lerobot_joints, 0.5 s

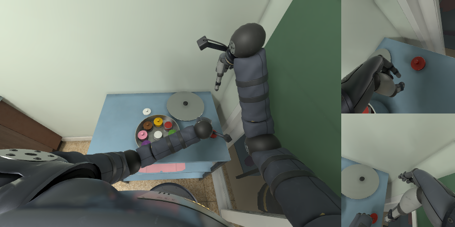R joints 52 1 -29 103 8 -115 32, 573 -54 373, 0 0 -100, 100 0 0, 96, tips 15 -12 123, 21 106 124, 4 106 125, -13 107 122, -28 104 102. L joints 20 -1 -52 92 -10 -79 45, 478 -68 79, 0 1 -100, -99 15 0, 4, tips 15 -33 124, 15 -62 125, 7 -43 74, -10 -40 66, -22 -39 59. Torso joints 839. Base. Camera 119 20 719, 55 15 -82, 27 -96 0
{"right_j1.pos": 51.7, "right_j2.pos": 0.5, "right_j3.pos": -29.1, "right_j4.pos": 102.7, "right_j5.pos": 8.3, "right_j6.pos": -115.1, "right_j7.pos": 31.8, "right_grip.pos": 100, "right_thumb_x.pos": 14.9, "right_thumb_y.pos": -12.0, "right_thumb_z.pos": 123.1, "right_index_x.pos": 21.1, "right_index_y.pos": 105.7, "right_index_z.pos": 124.2, "right_middle_x.pos": 3.9, "right_middle_y.pos": 106.3, "right_middle_z.pos": 125.3, "right_ring_x.pos": -12.5, "right_ring_y.pos": 106.7, "right_ring_z.pos": 121.6, "right_little_x.pos": -28.2, "right_little_y.pos": 104.4, "right_little_z.pos": 102.2, "left_j1.pos": 20.1, "left_j2.pos": -0.7, "left_j3.pos": -51.8, "left_j4.pos": 92.1, "left_j5.pos": -10.4, "left_j6.pos": -78.6, "left_j7.pos": 44.6, "left_grip.pos": 4, "left_thumb_x.pos": 15.2, "left_thumb_y.pos": -33.3, "left_thumb_z.pos": 123.9, "left_index_x.pos": 15.5, "left_index_y.pos": -61.7, "left_index_z.pos": 124.7, "left_middle_x.pos": 6.5, "left_middle_y.pos": -43.3, "left_middle_z.pos": 73.8, "left_ring_x.pos": -9.6, "left_ring_y.pos": -40.4, "left_ring_z.pos": 65.6, "left_little_x.pos": -21.5, "left_little_y.pos": -39.0, "left_little_z.pos": 59.3, "t1.pos": 838.5, "forward.pos": 0.0, "left.pos": 0.0, "turn_left.pos": 0.0}

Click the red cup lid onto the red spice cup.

{"right_j1.pos": 51.8, "right_j2.pos": 0.5, "right_j3.pos": -29.1, "right_j4.pos": 102.7, "right_j5.pos": 8.3, "right_j6.pos": -115.3, "right_j7.pos": 31.8, "right_grip.pos": 100, "right_thumb_x.pos": 14.9, "right_thumb_y.pos": -12.0, "right_thumb_z.pos": 123.1, "right_index_x.pos": 21.1, "right_index_y.pos": 105.6, "right_index_z.pos": 124.3, "right_middle_x.pos": 3.9, "right_middle_y.pos": 106.3, "right_middle_z.pos": 125.3, "right_ring_x.pos": -12.6, "right_ring_y.pos": 106.7, "right_ring_z.pos": 121.6, "right_little_x.pos": -28.2, "right_little_y.pos": 104.3, "right_little_z.pos": 102.2, "left_j1.pos": 36.6, "left_j2.pos": -4.0, "left_j3.pos": -65.4, "left_j4.pos": 71.7, "left_j5.pos": 4.4, "left_j6.pos": -65.4, "left_j7.pos": 48.0, "left_grip.pos": 10, "left_thumb_x.pos": 15.2, "left_thumb_y.pos": -29.6, "left_thumb_z.pos": 124.8, "left_index_x.pos": 14.8, "left_index_y.pos": -64.6, "left_index_z.pos": 125.7, "left_middle_x.pos": 5.7, "left_middle_y.pos": -43.4, "left_middle_z.pos": 74.3, "left_ring_x.pos": -9.7, "left_ring_y.pos": -40.1, "left_ring_z.pos": 64.9, "left_little_x.pos": -21.5, "left_little_y.pos": -39.0, "left_little_z.pos": 60.1, "t1.pos": 838.2, "forward.pos": 0.1, "left.pos": 0.0, "turn_left.pos": 0.0}
